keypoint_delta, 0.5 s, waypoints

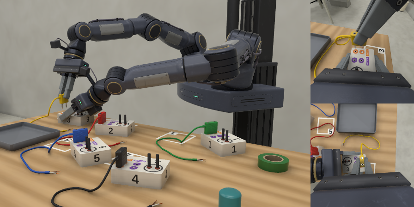R -304 172 1013, -19 91 -38, -90 0 45, 12. L -283 240 1012, -74 56 37, 45 0 90, 70. Camera 263, 0 20 98, 100 0 0

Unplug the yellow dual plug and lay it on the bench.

R496496510494499502515501492 L495501490510500520491501480
